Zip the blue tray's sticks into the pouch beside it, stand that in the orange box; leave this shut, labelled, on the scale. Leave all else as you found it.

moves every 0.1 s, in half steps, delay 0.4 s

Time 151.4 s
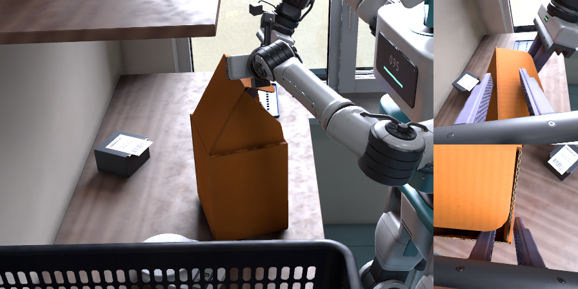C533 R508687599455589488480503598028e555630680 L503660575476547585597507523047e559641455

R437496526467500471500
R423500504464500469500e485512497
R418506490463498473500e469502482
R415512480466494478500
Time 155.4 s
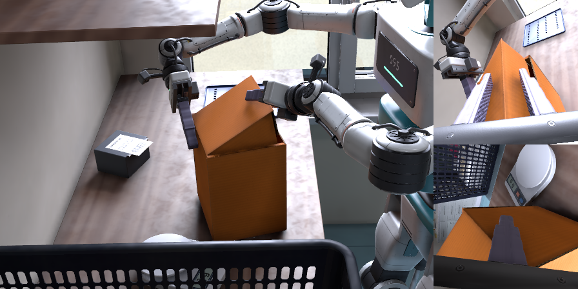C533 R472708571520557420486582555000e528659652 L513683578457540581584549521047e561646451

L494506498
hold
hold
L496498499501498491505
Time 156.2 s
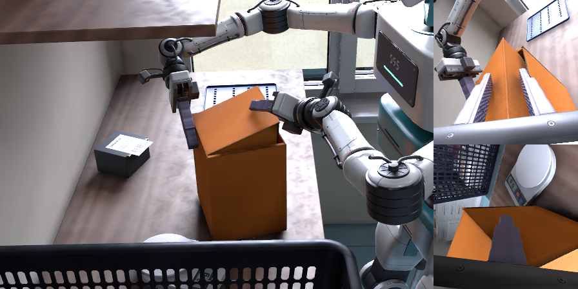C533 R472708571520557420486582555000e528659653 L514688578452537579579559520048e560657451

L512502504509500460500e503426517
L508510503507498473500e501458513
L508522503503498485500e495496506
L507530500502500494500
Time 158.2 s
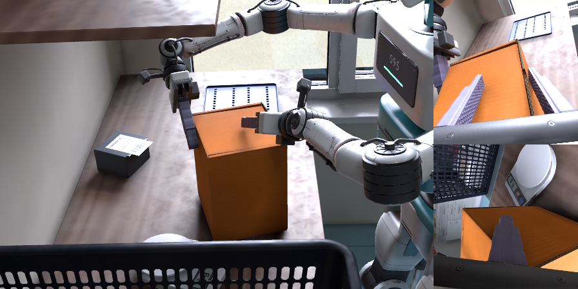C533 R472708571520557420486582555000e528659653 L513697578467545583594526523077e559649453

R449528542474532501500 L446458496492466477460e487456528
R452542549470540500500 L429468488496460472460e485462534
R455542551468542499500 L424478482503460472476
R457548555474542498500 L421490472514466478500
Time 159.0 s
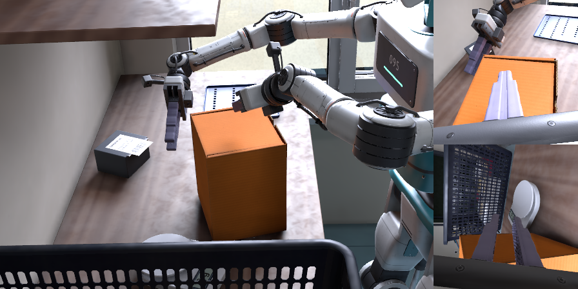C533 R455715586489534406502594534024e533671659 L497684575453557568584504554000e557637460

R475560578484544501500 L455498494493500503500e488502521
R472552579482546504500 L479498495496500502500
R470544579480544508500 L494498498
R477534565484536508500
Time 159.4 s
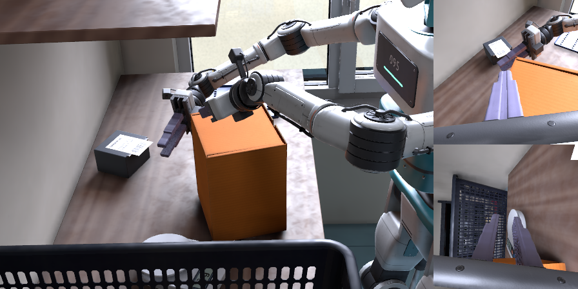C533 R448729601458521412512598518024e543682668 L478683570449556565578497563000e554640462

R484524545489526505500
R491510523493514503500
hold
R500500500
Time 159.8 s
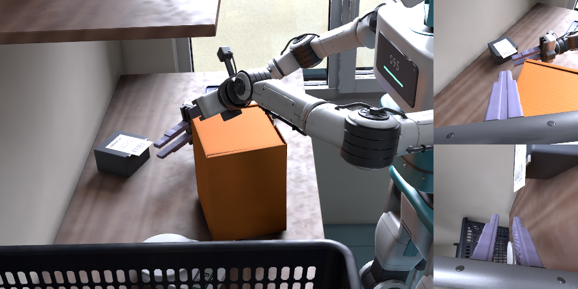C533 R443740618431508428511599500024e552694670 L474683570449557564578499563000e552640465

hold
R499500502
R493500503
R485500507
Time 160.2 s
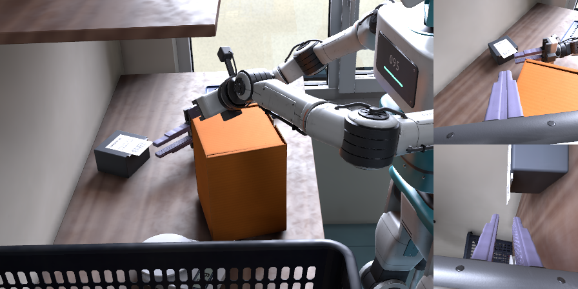C533 R441742623425503434509599495024e555699668 L474683570449557564578500563000e552640465

R471500513
R463500517500502500500
R468500514
R479500509
hold
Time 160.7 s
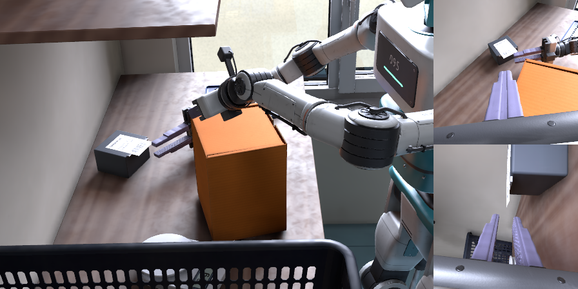C533 R440742624425504434509599495024e553699667 L474683570449557564578500563000e552640465

L500500500
hold
R499500502500500500476
hold
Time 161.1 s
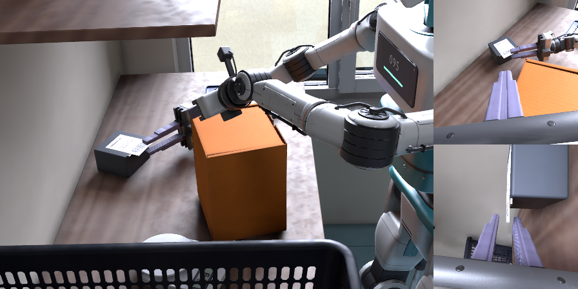C533 R433742627424503435509599495024e546699658 L474683569449557564578500563000e552640465

hold
hold
hold
hold
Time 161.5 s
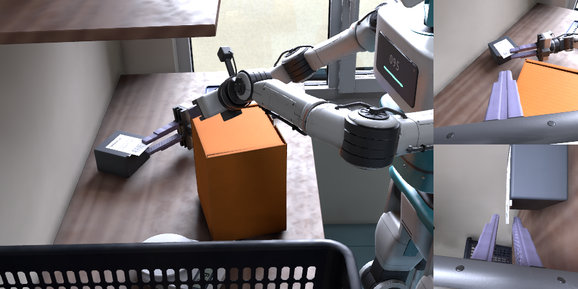C533 R433742627424504435509599495024e545699657 L474683570449557564578500563000e552640465

R503502500
R510500497
R519492491
R528476488
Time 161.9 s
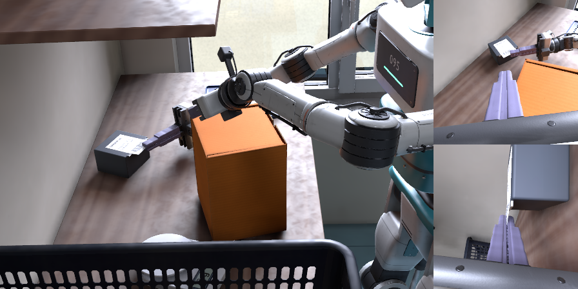C533 R433742627424503435509599495000e545699657 L474683569449557564578500563000e552640465

R531456488
R530440490
R530424492497496498500e531448562
R541418498495488494500e528436560
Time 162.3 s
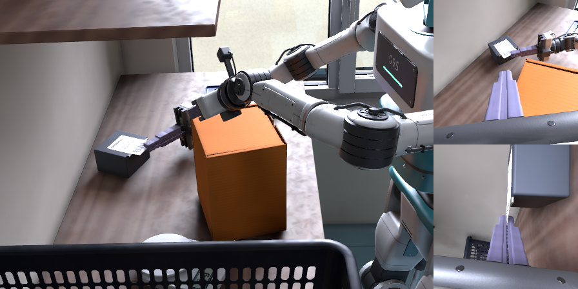C533 R434741626425504434509599495000e548698662 L474683569449557564578499563000e552640465

R555420506491484491500e532436555
R564424507490480490500
R568422505490478490500
R572424500491478491500
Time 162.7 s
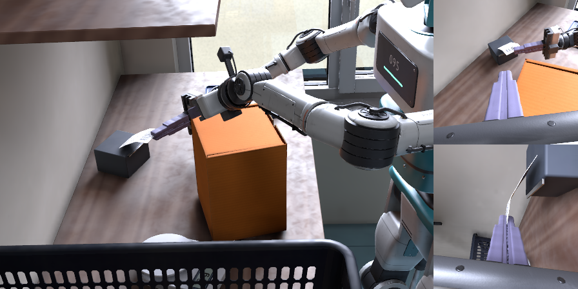C533 R441729624425504434510599494000e558691677 L474683570449557564578499563000e552640465

R572426496495478494500
R573428489498478496500
R574428480500480497500
R573430474503482500500
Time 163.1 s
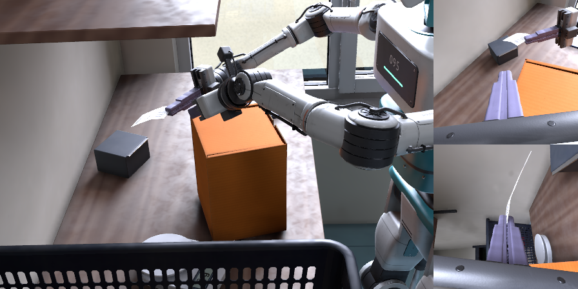C533 R455711625434505425519598490000e566676688 L474683570449557564578499563000e552640465

R574432470504482501500
R571438463503482502500
R568446458503484502500
R562456451503484502500
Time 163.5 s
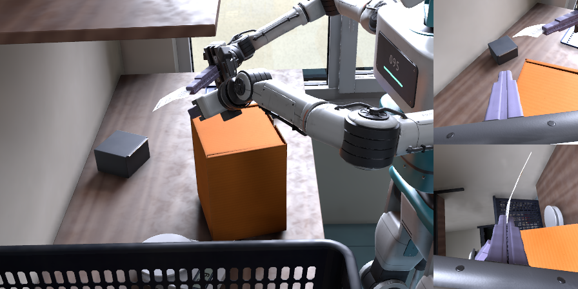C533 R471695623446506416524597491000e575663694 L474683570449557564578499563000e552640465

R556466444503482502500
R550476435502482501500
R545486429500482503500
R542498419499482502500
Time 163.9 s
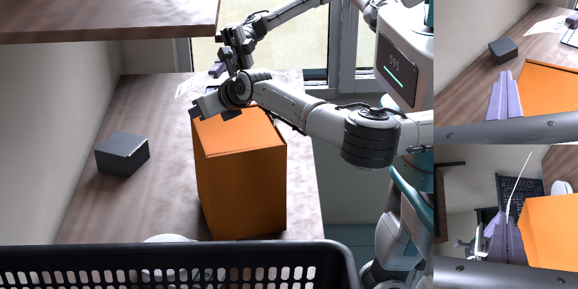C533 R487681615457508410524597497000e584653697 L474683570449557564578499563000e552640465

R535506414499482502500
R529514412499482502500
R524518416499484502500
R517514436499490502500
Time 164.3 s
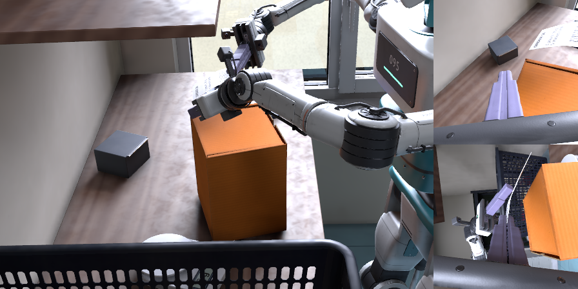C533 R498675601469509405523597502000e585652697 L474683569449557564578500563000e552640465

R510508463499494502500
R505504484
R501502496
hold
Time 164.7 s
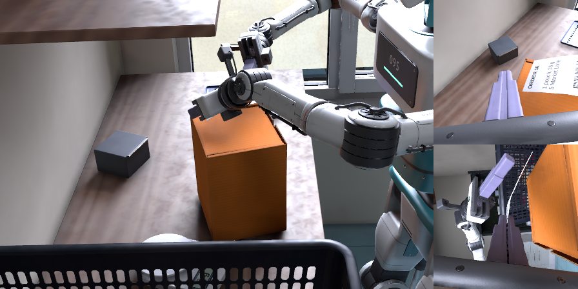C533 R505678581482508402521598504000e575662694 L474683569449557564578500563000e552640465

hold
R502504501 L508504503
R502510501 L518508506
R503520502 L531512508499502502500
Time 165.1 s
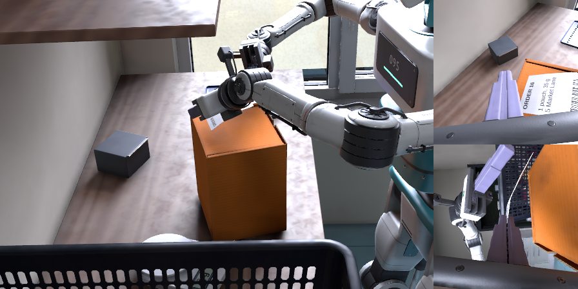C533 R506679576484508402520598504000e572665693 L474683570449557564578500563000e552640465

R506530502 L542520511
R507534500 L539524511500502500500
R506536502 L533526509
R504536501 L522530506501502498500
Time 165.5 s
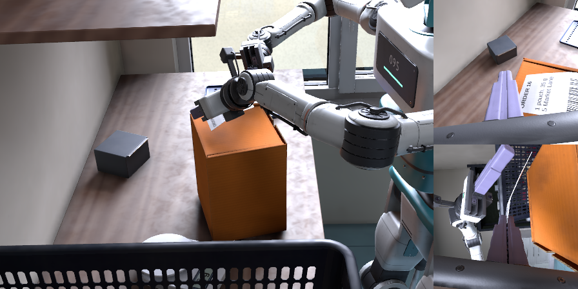C533 R506680576484508402520598504000e572665693 L476684570449557564578499563000e552640465

R504532501 L514530505
R504522501 L506530502e497512500
R503514502 L502528501e497510500
L500520500
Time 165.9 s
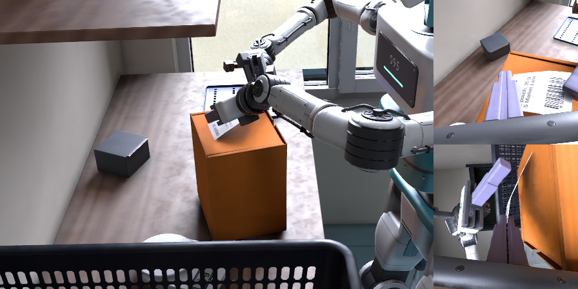C533 R508688576484507402520598504000e572667693 L484689572449557564579500562000e553640463

R500502500500500500510 L501516498498500499500
R498500499500500500507 L500516497
R500498500
R506498502
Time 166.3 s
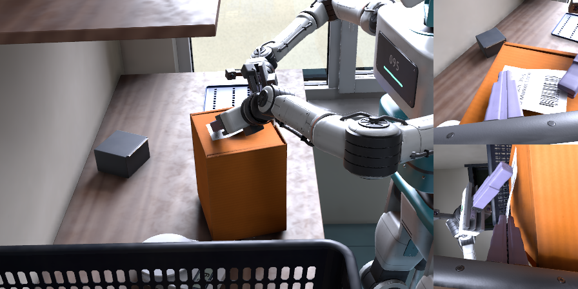C533 R509693577484507402520598504000e572668693 L486695573450557565579500561000e553644463

R515496503 L500514497
R530492507 L501500498
R537482510500500497540 L507488500
R538450515499500492540 L535484510
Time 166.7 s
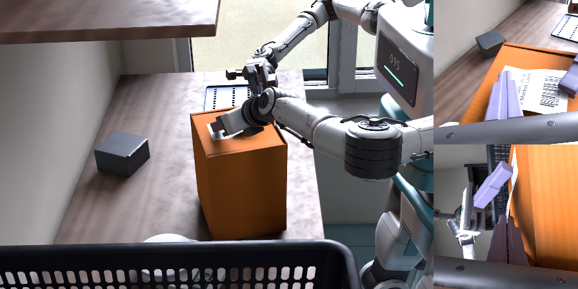C533 R509693577484508402520598504006e572668693 L486695573449556566579500561000e553644462

R533420519498498486540 L559492514
R514412522499498482540 L546514509e503510492
R490418525502500480540 L515530503
R464430529509500477540 L500526503
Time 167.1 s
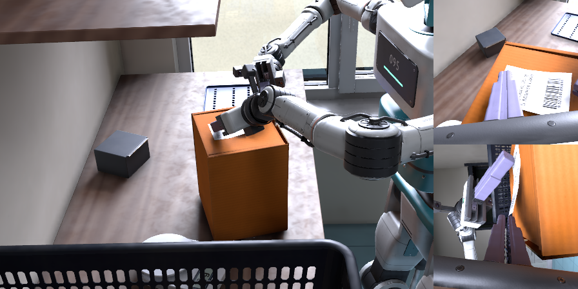C533 R515691578484508402521598504004e577663695 L486694573450557565579500561000e553643463

R445444532514500478540 L501514498
R426460533519500481540 L501500498
R415476532525500483540e420566477 L504486501
R416494530529502487525e413548466 L531480508
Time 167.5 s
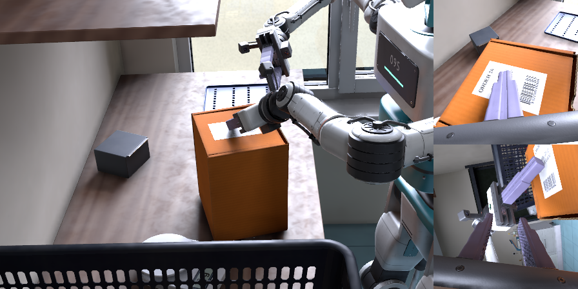C533 R517671584486512402535593506050e584651697 L495695575449556565579500561000e554646461

R428508524532504494500 L559492514
R441526519534506500500 L546514509
R453544518537506507500 L516532505
R465564511541508515500 L502526501
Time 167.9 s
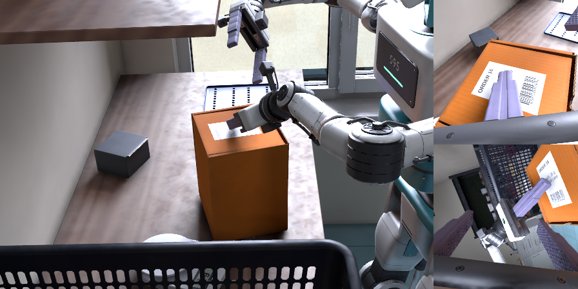C533 R503663590488527404546587518122e573661694 L496694575450557565579500561000e554644461

R477578508542508521500 L501512498e500500500
R486588505543506526500 L500500497e502480501
R489594505543506529500 L497482498496500499540e502470504
R492592504543506529500 L490462490489504505540
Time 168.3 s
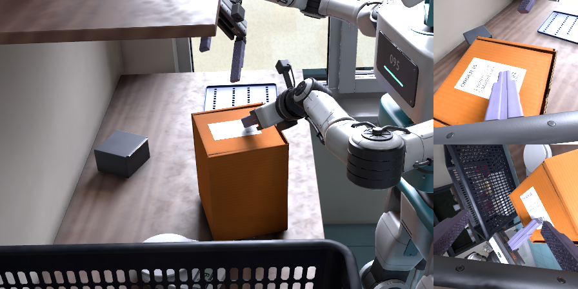C533 R489668595486551415548579539126e559664687 L504696577449557565579500561000e554648460

R495584504540506527500 L486452478483510510540
R496562502530504520500 L477458464473514517540
R496538502519502514500 L468466452464518523540
R499518502510502507500 L464470447461520523540
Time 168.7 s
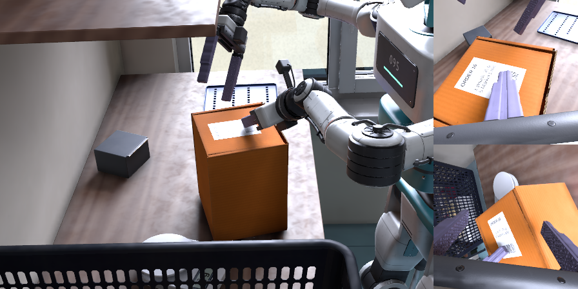C533 R486687597470571436537570561126e558664687 L504694577450557565579501561000e554645460

L467470446458520524540
R500500500 L473474446457518525540e522454504
L481476444458514527540e524456500
L499480440459508529500
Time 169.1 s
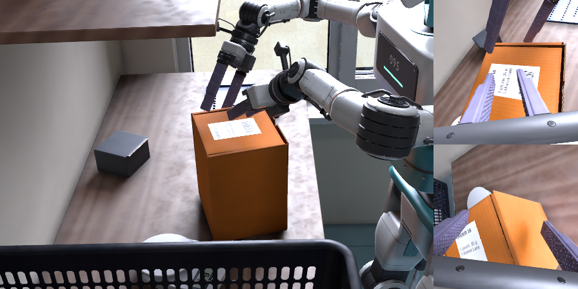C533 R485701597457578455528559576126e557666686 L499685569448563558583522551046e558631460

L516486440459504529500
L524496446460504528500
L523510455461508523500
L514528473462516515500
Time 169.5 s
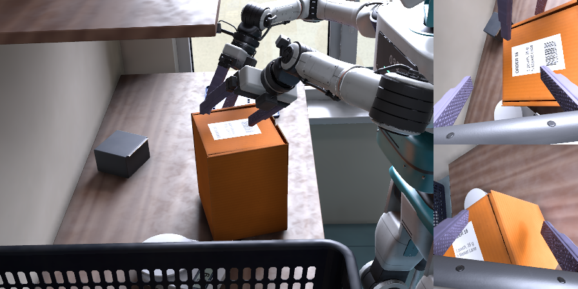C533 R485702597456579457528558576126e557666686 L493679555440568542580555525126e565619459

L506546492462524505500e492490521
L498562506462532497500e480494530
L493568512463536493500e474500533
L491568513466534493500e470504538
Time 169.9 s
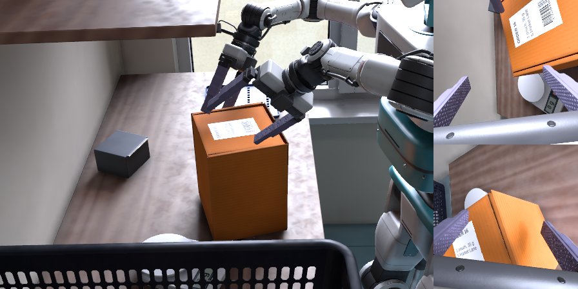C533 R485702597456579456528558576126e557666686 L498678545429565527569573504126e569614459

L491562513469532492500
L495544511478524494500
L496526505487514498500
L499512502493508500500
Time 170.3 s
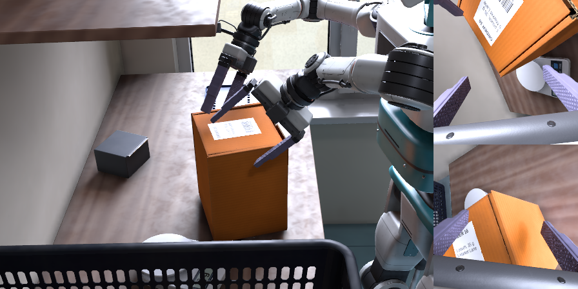C533 R485701597456579457528558576126e557666686 L498691545434572523565569468126e565613464

hold
hold
hold
R506500495 L500500510
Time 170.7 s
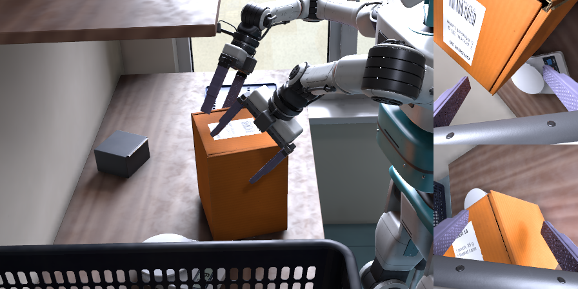C533 R485702597456579457528558576126e557666686 L496701547441578521559559445126e561615471

R511500488 L500500520
R511500478 L497500528
R507500470500502500500 L494500532
R506500472 L493500530
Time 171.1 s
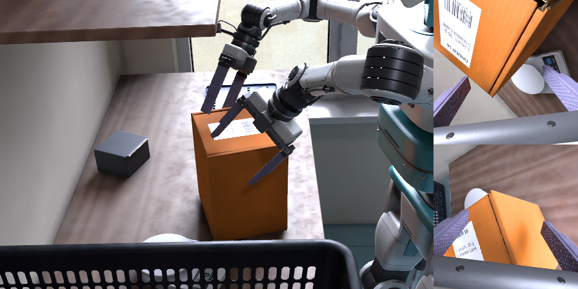C533 R485702597456579457528558576126e557666686 L496702548442579520558558443126e560615471

R505500479 L495500521
R505500484 L497500515
R502498487 L496498512
R503492490 L497490510
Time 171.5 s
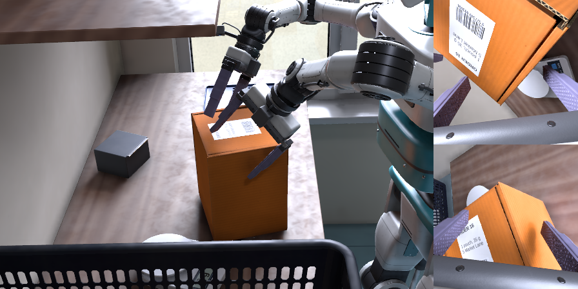C533 R487702592456579457529558576126e555667684 L495702554442579520558558443126e558615476

R501482491 L500480510e509488501
R503466492 L501462508504502501500e515480496
R503452492 L501450508
R501444491 L500444507
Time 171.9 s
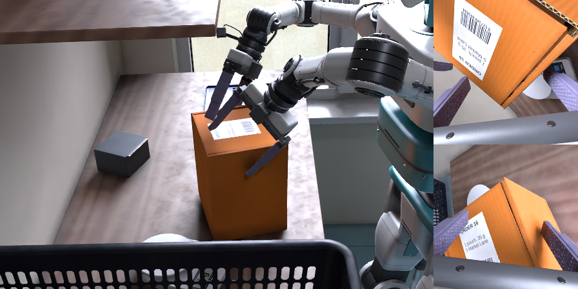C533 R487702590455579458529557577127e552668682 L494702556442579519559557442127e556615479

R501446491 L497446508
R503460492 L497456508
R503474492 L500472507
L499484509
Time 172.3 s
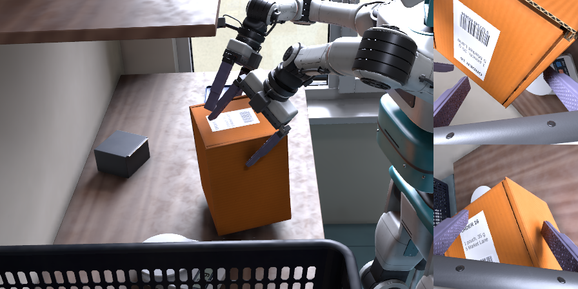C533 R487694589455579459529557577127e550666681 L495694556443580519558556442127e559612479

R501494491
hold
hold
R503498492
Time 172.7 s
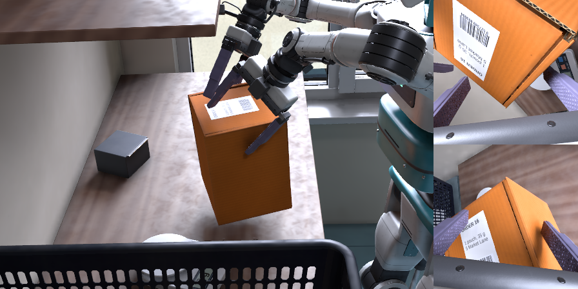C533 R487687589455579459529557577127e548664679 L495687556443580519558556442127e562609478

L500496507
hold
hold
R501498491 L496496505
